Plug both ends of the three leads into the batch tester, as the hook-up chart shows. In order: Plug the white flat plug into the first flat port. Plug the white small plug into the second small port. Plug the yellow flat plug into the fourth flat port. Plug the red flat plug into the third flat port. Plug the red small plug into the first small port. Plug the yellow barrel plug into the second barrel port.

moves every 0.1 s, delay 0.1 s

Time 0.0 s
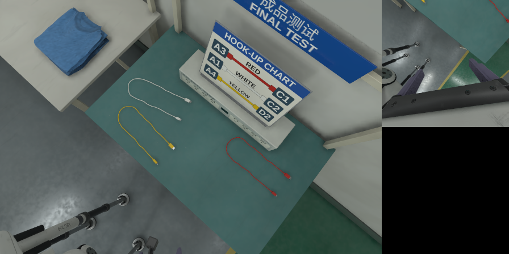C577 R475693189508599511599491512110e458689111

hold
B504502500
B514506500
B528511500
B542516500
B551519500
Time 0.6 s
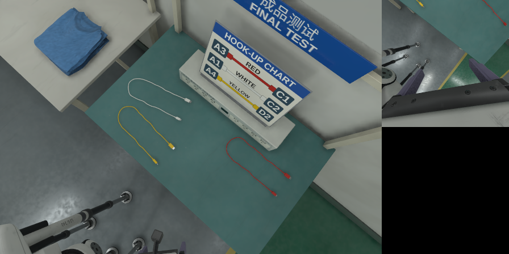C577 R480693195508599511599491512110e462689115

B556521500
B556522500
B552521500
B544517500
B533512500
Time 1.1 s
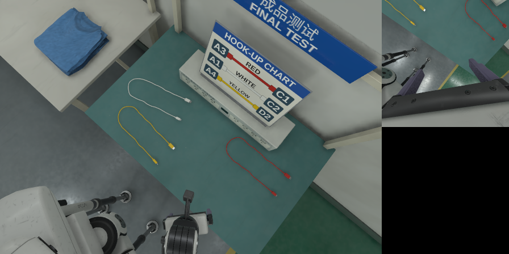C577 R500694219508599511599491512110e481689139

B519507500
hold
hold
hold
hold
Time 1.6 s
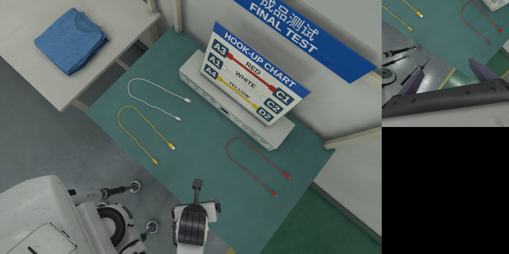C577 R504693224508599511599491512110e488689146

hold
hold
hold
hold
R499501502500499501500
R497503506501498502500
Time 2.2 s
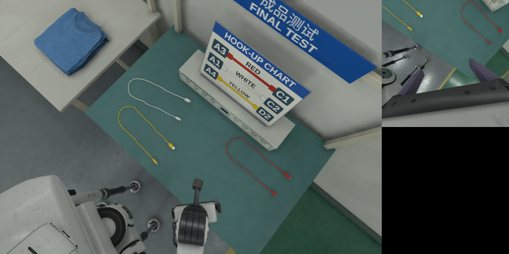C577 R504693225508599511599491512110e488689146

R494506512503497504500
R490508517504495507500e506504504
R486509522505494509500e507503505
R482510526507493511500e510506507
R477511530508491514500e513508509
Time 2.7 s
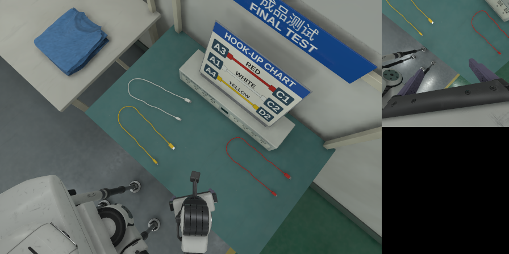C577 R499697233496598517598501520110e491690148

R472512533508490516500e515510511
R466510535509490519500e516510514
R460507537509491522500e517512515
R455504537509491525500e519513518
R451499537509492528500e520515521
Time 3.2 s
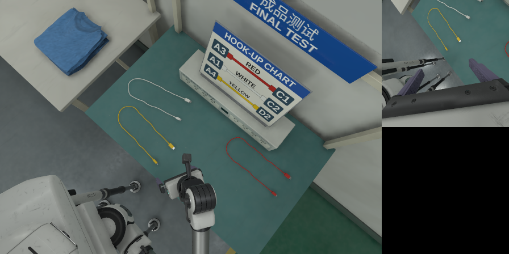C577 R482702251460587528588528539110e498694155

R448494536508493532500e520516523
R447488535505494535500e520516526
R447482534503495537500e520517529
R450477533500497539500e520521531
R455474533495499541500e519522534
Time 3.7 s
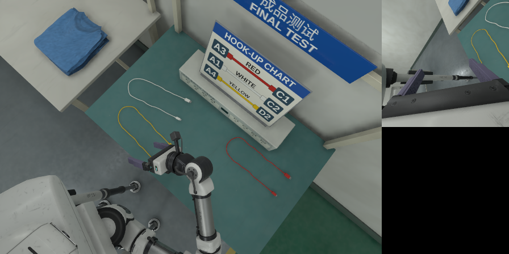C577 R455696270415545528553567552110e509702168

R461473536490501542500e517521536
R468475539485502542500e515521537
R475479542479503541500e513522538
R481486545474504539500e510520537
R485494546470504535500e508518532
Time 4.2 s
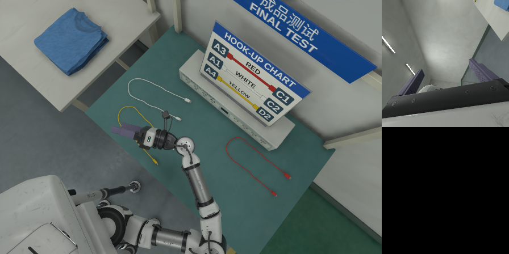C577 R438684290406482528490595529110e518712188

R489503546467504532500e505516530
R492511544465504528500e503513525
R496517540464503525500e502509518
R498521536464503522500e501503513
R499525533464504519500e500500511
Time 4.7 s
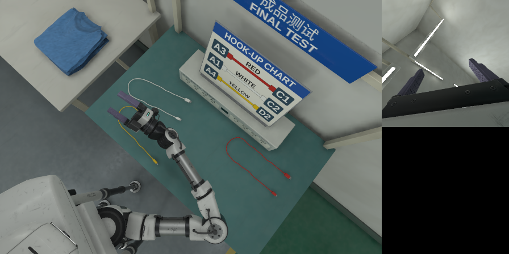C577 R434688313425460552442577475110e520719203

R500532531463504515500e499496510
R498541531462505510500e500492510
R495553529460505502500e498486515
R490562523460503493500e497482520
R490564514463502486500e496479522
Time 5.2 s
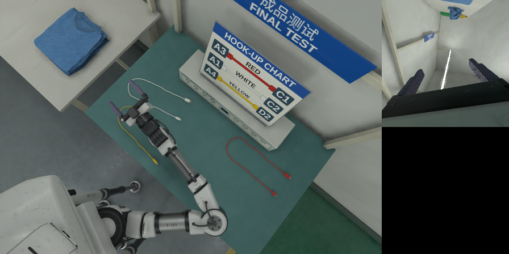C577 R432709330436493576427534441110e520716209

R491561504467499482500e495478523
R495556496470498480500e493475523
R496550488471496478500e492474524
R499544482472494478500
R501537476474493479500
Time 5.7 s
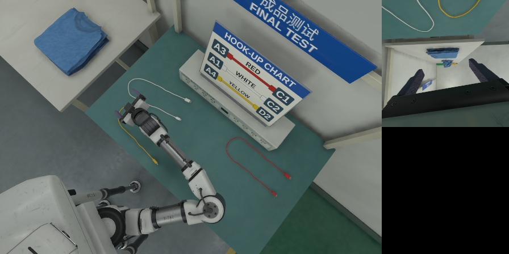C577 R428739329442555560438518424110e517705222

R504530470475492479500
R506522467475491480500e487478522
R507514465476490481500e487483522
R509508464477490482500e487484521
R510501465479490483500e486483519
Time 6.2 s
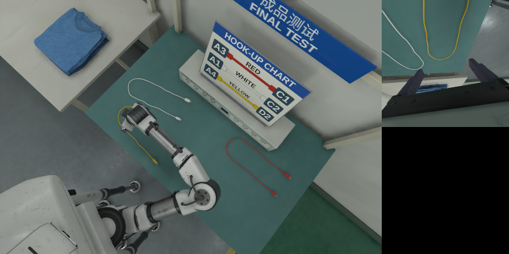C577 R430752313462591518455499411110e511694233

R511496467480490483500e486484519
R513493470481490483500e485485519
R516491475483491483500e486487518
R518490480485493483500e486489517
R520490487487495482500e487491516
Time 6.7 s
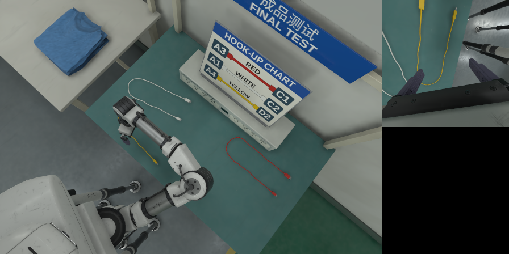C577 R436749297492598481468479408110e504686242

R523490494490496481500e486492517
R525491501494498479500e487494517
R526493507498500478500e487496517
R525494512501502478500e488498516
R523495514503503480500e489500514
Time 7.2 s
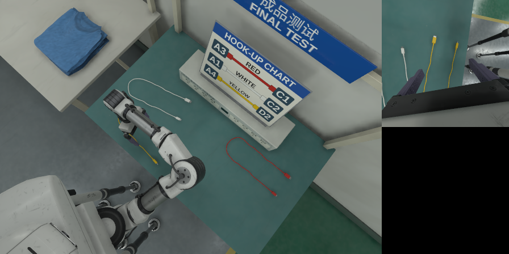C577 R449745296527591469463480409110e498683251

R518496514504503483500e491500512
R515497512504502486500e493501510
R511497510504501489500e495500507
R508497507503501492500e496501506
R506498505502501494500e497500504
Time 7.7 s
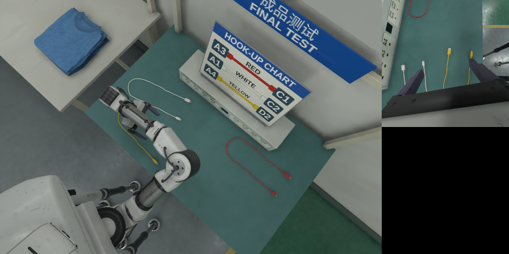C577 R457743302549583473456497411110e494683256

R504499503501501496500e498500502
hold
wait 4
R499500500
hold
hold
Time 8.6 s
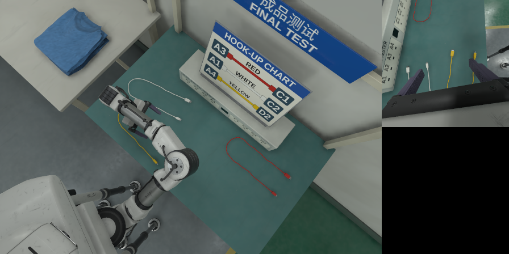C577 R458742303552581473454500411110e493683258

hold
R505503506500500500460
R510507515500500499460
R519513528499500498460
R526517539499500497460e494514517
R531520546498500497466e491515520
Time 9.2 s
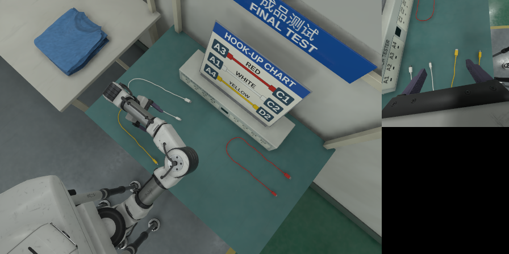C577 R463745309553580472454500411089e492686260

R533520548498499496500e488518523
R534521549499499495500e485520524
R534522549499499495500e478513525
R534525546499499496500e476515526
R534527542499499496500e479524525
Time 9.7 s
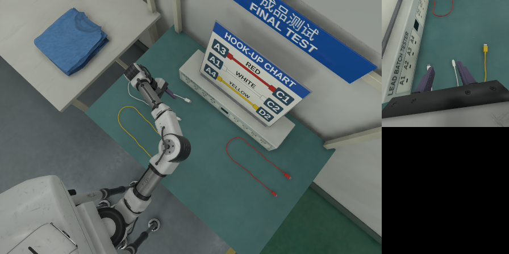C577 R480756334558575469454499411055e485695273

R530534529499499497500e487529519
R524536516500499497500e495526511
R516529506e500518505
R509519501
R504509500
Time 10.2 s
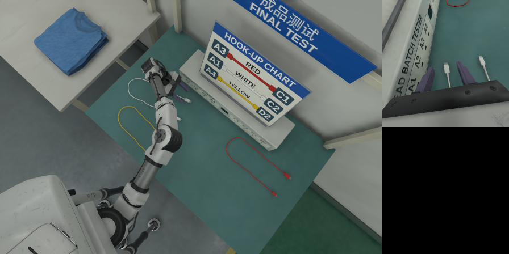C577 R494772347562572468454500411055e478707281

hold
hold
hold
hold
R501504499500500501476
R502509499
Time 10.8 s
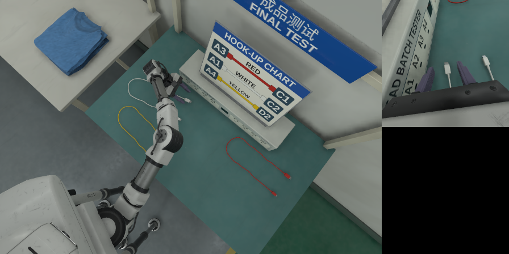C577 R495775347562572469455500411055e479708281

R503514498
R502516498500501501500
R501515499
R501512500
R500508500
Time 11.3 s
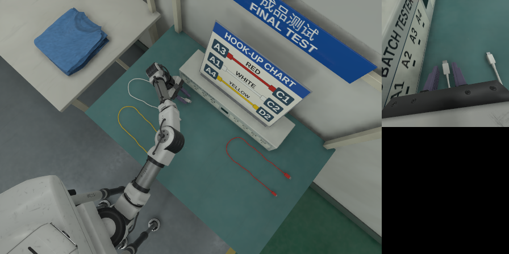C577 R496782346561573468454499411031e480712281

R500505500
hold
hold
R500502500500500500469
hold
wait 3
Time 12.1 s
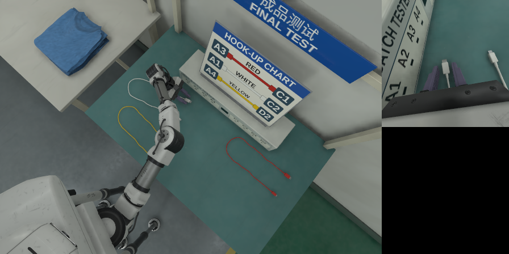C577 R496783346561572468454500411031e480714281

hold
hold
hold
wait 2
R499497498500498500500
R497492497500495500500e505488495
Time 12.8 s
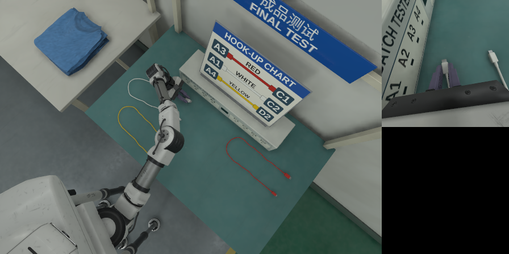C577 R496783346561572468454500411015e480714282

R497488499500487500500e509480490
R497486501500480501500e512476487
R497487502500476501500e514474483
R496488503499474501500
R494489503499474500500
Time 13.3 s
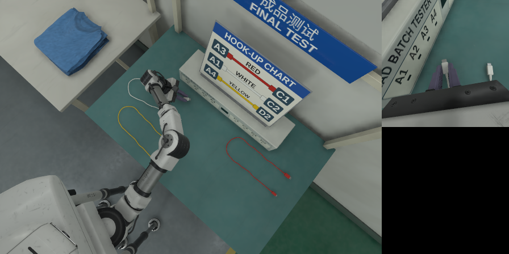C577 R494777346568573489484500401015e485704276

R493489504500474500500e517487480
R492491506500474500500e519493479
R491493508500474501500e518496480
R489497510500473501500e516498482
R489500512500473500500e518506482
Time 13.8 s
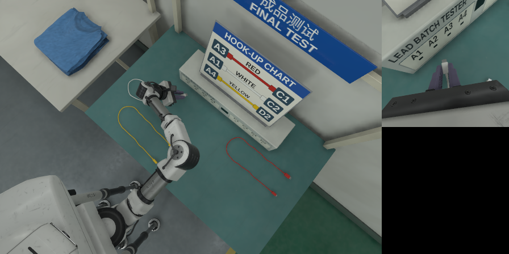C577 R490772350565573522532500405015e493697265

R492503514500474500500e517508483
R495505516500474500500
R500506515500477500500
R505506514500481501500
R509504513500489501500
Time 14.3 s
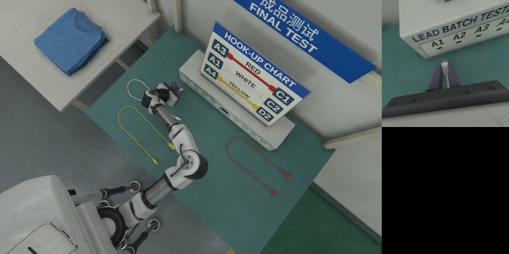C577 R487774357550572548570500429015e501700257

R509502511
R505501506
hold
hold
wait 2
R501500501
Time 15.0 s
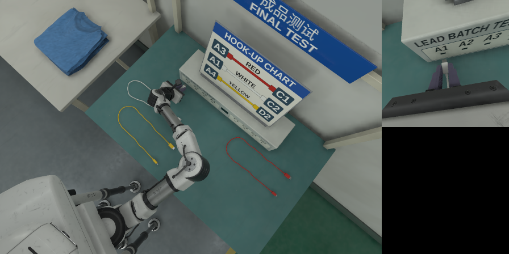C577 R490775361546572552575500433015e503701256

R503499502501500500500
R504498503
R505498503
R504498504501499500500
R503499504
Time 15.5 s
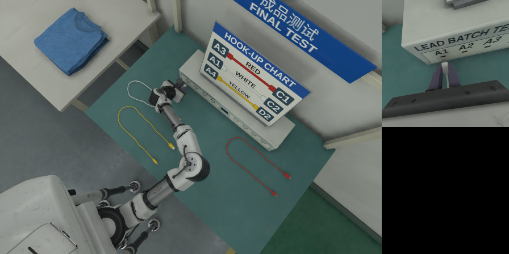C577 R492774362546572552575501434015e503702255

R503499503500500500500
R502499503
R502500503
R503500503
R504500504
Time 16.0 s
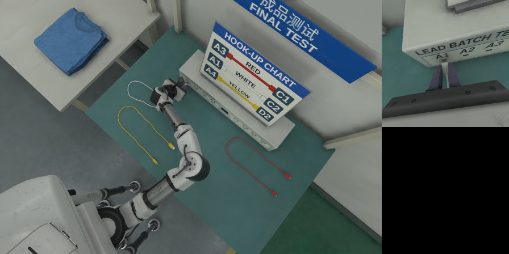C577 R493774364546572553575501434015e503702256

R505500505
R505500505
R506500506
R507500507e498500503
Re498498502
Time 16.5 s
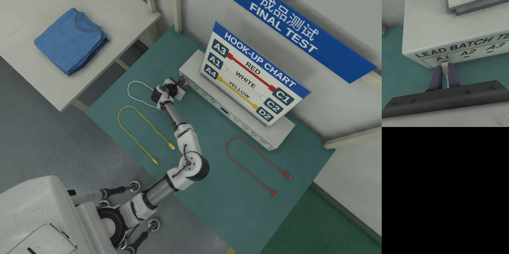C577 R494773365545573552575501434015e503703256

hold
R503500503
R502500501
R501500500
R500500499
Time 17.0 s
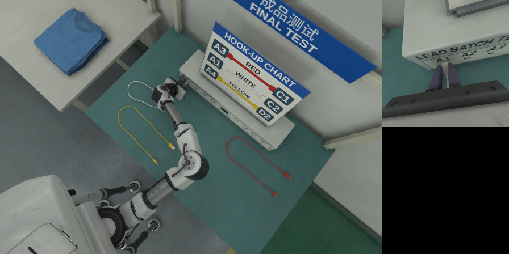C577 R495774365545572553575501434015e502702257

R500500498
hold
hold
R500500500500500500500
hold
hold
hold
R500500499500500500516
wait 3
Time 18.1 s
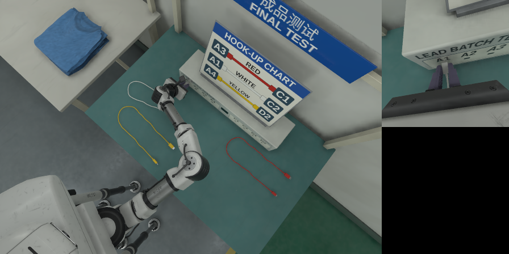C577 R495774365545571553575501434015e503702256

hold
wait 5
R500500501
hold
R500500501
hold
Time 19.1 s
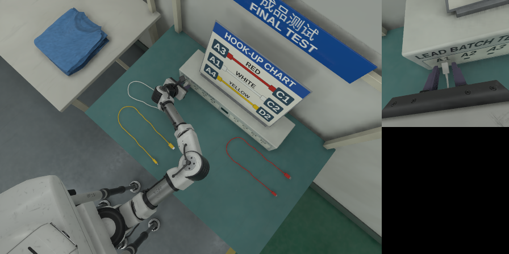C577 R495774365545571553575501434031e502702256

hold
R500499499500501500497
R497494495
R493488489500502500500
R490483481500509500500
R489481476499518500500
R488485474499524500500e492499511
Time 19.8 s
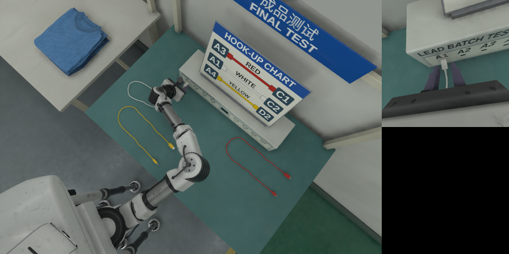C577 R492769361548571551571502430028e502699255

R489489472500527500500e492506514
R490494471500528500500
R490496471499528500500
R490499471499528500500e486498516
R491500471499529500500e485497516
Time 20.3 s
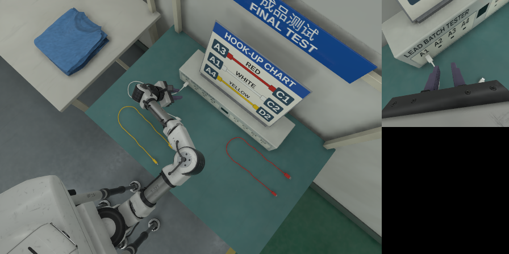C577 R486764346565573523532501405028e498699261

R491502471500529500500e488501514
R491506470500528500500e492506511
R493511470499528500500e492502509
R495515471499528500500e490495508
R498518476500524500500e494500506
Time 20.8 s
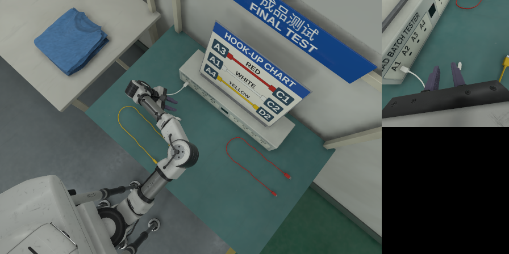C577 R481768329566573484476500403028e491698268

R502522481500519500500e498505504
R504521488500512501500e499503502
R504515494e499500501
R502507498e500500500
R501503499
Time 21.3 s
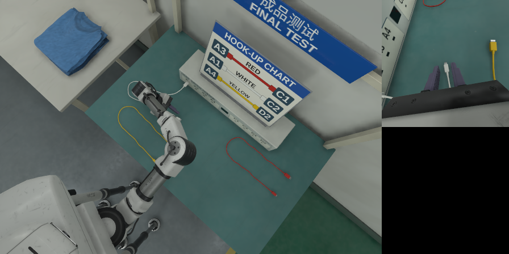C577 R482776322560574469454500411028e491699269

hold
R500500500
hold
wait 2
R501502500
R502505500
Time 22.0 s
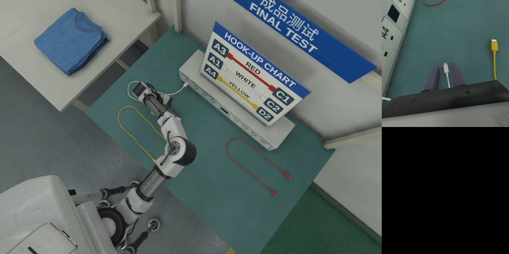C577 R482777322560574469454500411028e491699269

R503509499500500501500
R503511500
R502511500
R500509500
R500506500
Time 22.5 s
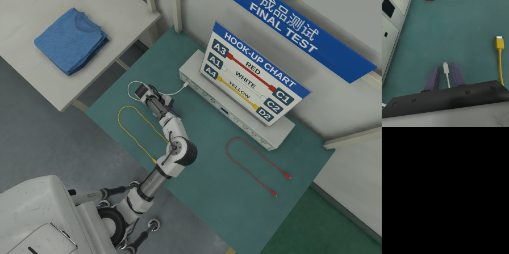C577 R484782322559574469454500411028e492702269

R500503500
hold
R500500500500500500472
hold
hold
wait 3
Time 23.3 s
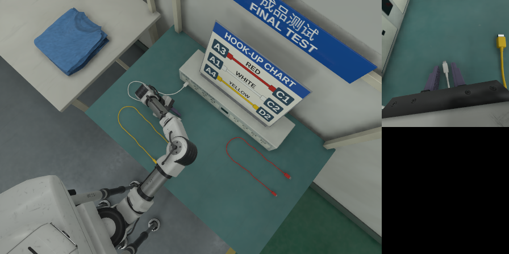C577 R483783322559574469454500411027e492703270

hold
hold
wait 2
R503493499
R508483497500499500500e504486491
R519471493500494501500e509474480
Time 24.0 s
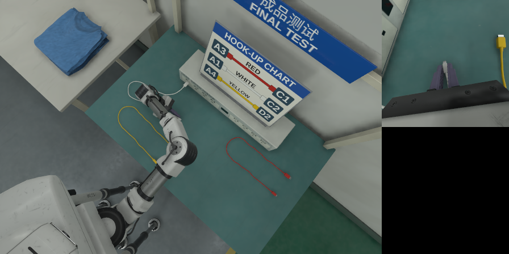C577 R484782322560574469454500411011e492703269

R530465489500487501500e515467468
R540471485500480500500e523470455
R546482482499475500500e532486445
R547492481499472500500e538504437
R545498481500471501500e537513431
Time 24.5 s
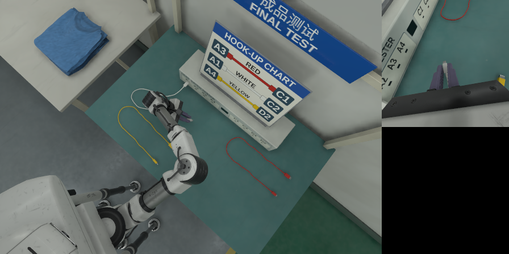C577 R501768315565574487480500402011e502690250

R543501482500471501500e533522427
R542501483500472500500e525521426
R542502482501472500500e514512425
R542501482501471500500
R543502480500471500500
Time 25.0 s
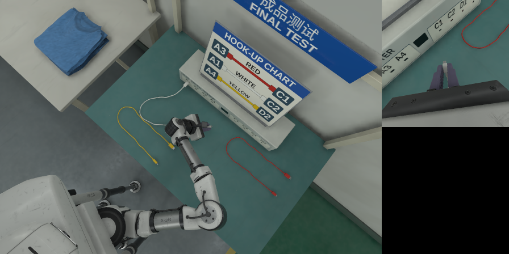C577 R526768304562574525537500407011e517698204

R545503479500472501500
R549505480500474501500
R551507484500477501500
R545512498500486500500
R537515513e507511513
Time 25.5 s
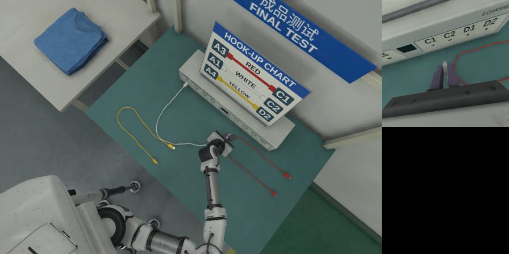C577 R549769295546575548573500431011e513699181

R523513518e508509521
R514507514
R506502507
hold
hold
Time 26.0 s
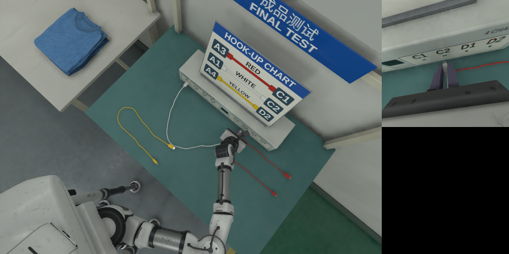C577 R561774301544574550576500434011e516703188

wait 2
R501500501
R503499502501500500500
R504498502
R505497502501500500500
R504498503
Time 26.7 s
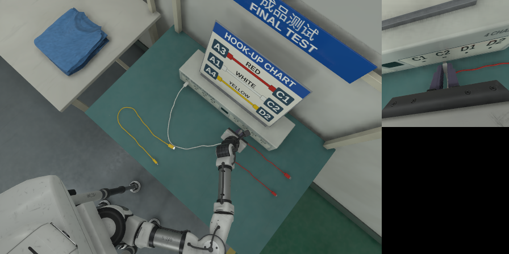C577 R562774301544574551575500434011e516704188

R503499503
R503500503
R503500503
R502500503
R503500504
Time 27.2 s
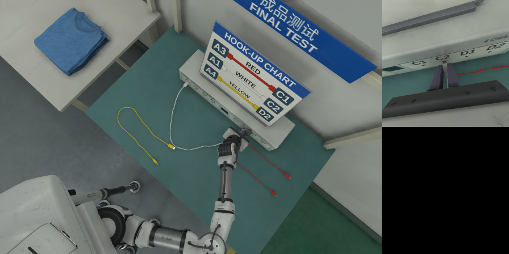C577 R564773303544574551575500434011e517704189

R504500505
R504500505
R505500506
R506500506
R506500506
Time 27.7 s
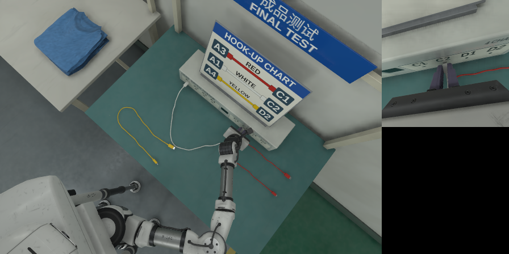C577 R564773304544574551575501434011e517704190

R504500505
R503500504
R502500503
R501500501
R500500500
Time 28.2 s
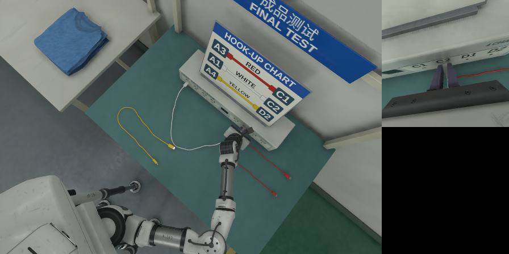C577 R565773304544574551575500434011e517704191

R499500499
hold
hold
R499500500500500500516
hold
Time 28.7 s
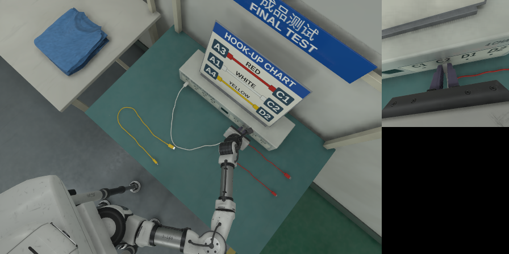C577 R565773304545573551575500434011e517705190

hold
hold
hold
hold
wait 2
R496493496500500500504
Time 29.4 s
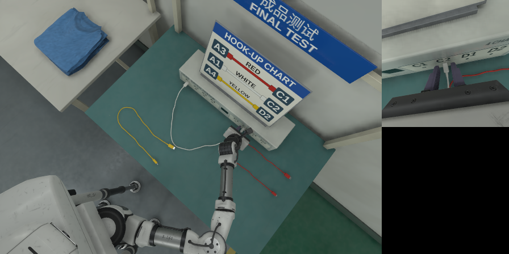C577 R564773304545573551575500434027e517705190

R489486491
R476478487500504500500
R462476485500509501500
R450481487500517501500e496491494
R444489489499524500500e502498511
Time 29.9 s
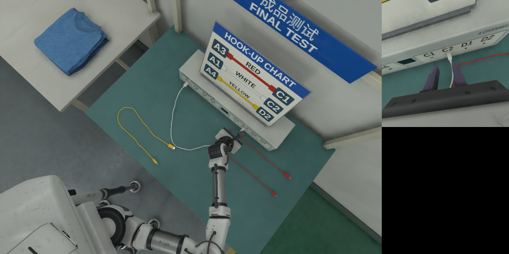C577 R552764298548574547569501428031e514698185

R441495493499528500500e505494531
R442497493499529500500e506494543
R443498493500530500500e506500553
R444498493500531500500
R444498493499530500500
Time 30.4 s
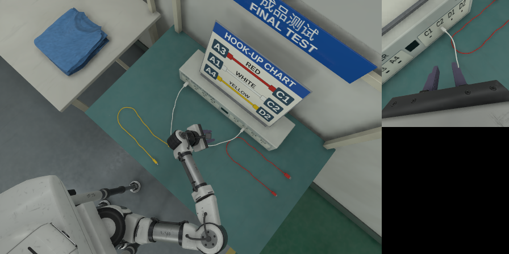C577 R522762294564574518525501403031e516697199

R444498493499530501500e495500563
R442499493499530501500e486490565
R439499493499530501500e479485564
R437500492499529500500e473480560
R439504492500527500500e473487553
